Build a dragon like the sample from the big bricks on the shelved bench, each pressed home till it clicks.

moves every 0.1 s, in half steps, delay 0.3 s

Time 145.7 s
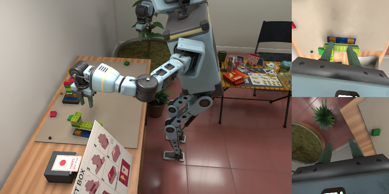C543 R491708631500600500459501409047e531667695 L426704452499600499592501461040e500660433

R439548429500504502500 L575484573502530498500
R439546431500504502500 L577484573500530498500e513490492
R444546438 L575484573500530498500
R451544443500504502500 L575484573500530498500
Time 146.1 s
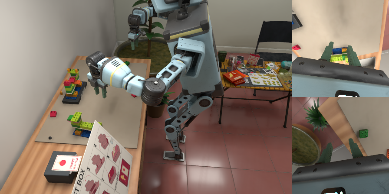C543 R478718616500600501456501410047e515671683 L442700467499600499581501442040e507660428

R465540459e476514456 L575484573502530498500
R479534477498502500500 L575484573502530498500
R491522493498502500500 L571484570500530498500
L564492565500530498500
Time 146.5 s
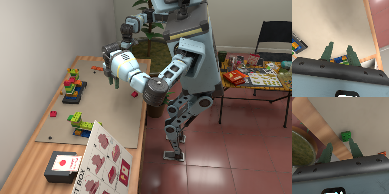C543 R466728603500600501453501412047e504677668 L458697483499600499566500425040e509659427

L546504547502526498500
L529516528502522498500
L513514512500512498500
hold
